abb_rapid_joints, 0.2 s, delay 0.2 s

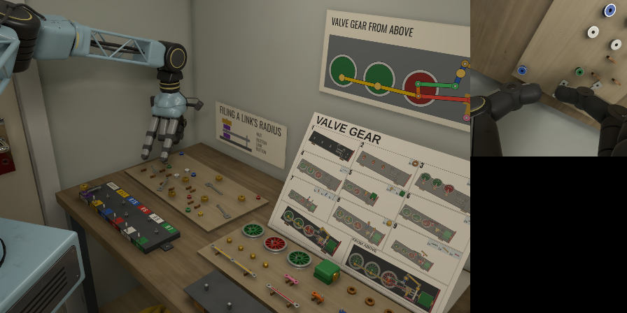R joints -32 80 -66 64 -111 -74 -24, 910 65 62, -2 -1 -100, -100 4 2, 15, tips 0 -21 158, 30 125 157, 0 18 160, -30 125 157. Torso joints 598. Base. Camera -212 -430 612, 87 23 -44, 26 -97 1
MoveAbsJ [-32.5,80.1,-66.2,64.2,-110.9,-74.3,-24.1], vmax, fine, tool0;
g_MoveTo 15.4;
Set_thumb [0.0,-20.6,157.8];
Set_index [30.3,124.7,157.0];
Set_middle [0.0,18.1,159.9];
Set_ring [-30.3,124.7,157.0];
Set_torso [597.6];
Set_base [0.0,0.0,0.0];

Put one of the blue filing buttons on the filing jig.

MoveAbsJ [-26.5,83.7,-65.5,53.0,-110.4,-75.0,-20.0], vmax, fine, tool0;
g_MoveTo 16.0;
Set_thumb [0.0,-20.4,157.8];
Set_index [30.3,124.7,157.2];
Set_middle [0.0,18.2,159.8];
Set_ring [-30.3,124.7,157.2];
